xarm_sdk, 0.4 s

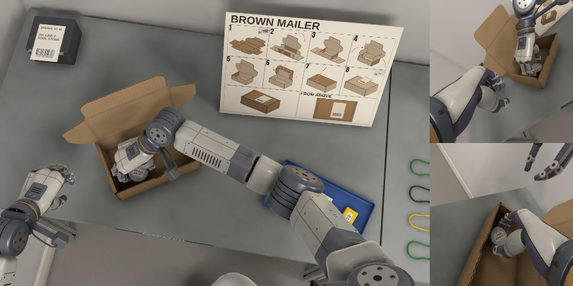R 523 108 44, 0 0 -100, -4 100 0, 43, tips 16 17 124, 24 75 125, 6 75 125, -10 43 56, -22 42 51. L 494 268 159, 18 -11 -98, -82 53 -21, 26, tips 15 -26 125, 21 -67 126, 4 -67 125, -12 -68 122, -27 -70 109. Camera 129 4 1245, 32 -9 -94, -29 -96 -1
right.set_servo_cartesian([523.1, 107.6, 43.9, -179.8, -0.2, -177.7])
right.set_gripper_position(384)
right.move_thumb(15.6, 16.6, 124.3)
right.move_index(23.7, 75.1, 125.4)
right.move_middle(5.8, 74.9, 125.3)
right.move_ring(-10.0, 43.0, 56.2)
right.move_little(-21.8, 41.7, 51.1)
left.set_servo_cartesian([494.0, 268.1, 158.6, -167.9, 0.0, -123.0])
left.set_gripper_position(233)
left.move_thumb(14.7, -26.0, 124.6)
left.move_index(20.5, -67.2, 125.8)
left.move_middle(4.4, -67.3, 125.5)
left.move_ring(-12.2, -67.8, 121.6)
left.move_little(-27.3, -69.6, 109.0)

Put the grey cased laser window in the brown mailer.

right.set_servo_cartesian([522.8, 107.3, 21.1, -179.9, -0.1, -177.7])
right.set_gripper_position(256)
right.move_thumb(16.8, 29.6, 122.3)
right.move_index(22.8, 68.0, 124.4)
right.move_middle(5.8, 68.8, 123.4)
right.move_ring(-10.2, 42.9, 56.0)
right.move_little(-21.3, 41.3, 51.4)
left.set_servo_cartesian([493.7, 268.3, 158.6, -167.8, 0.0, -123.0])
left.move_thumb(14.8, -26.2, 124.3)
left.move_index(20.6, -67.1, 125.8)
left.move_middle(4.4, -67.2, 125.5)
left.move_ring(-12.2, -67.9, 121.5)
left.move_little(-27.4, -69.8, 109.0)
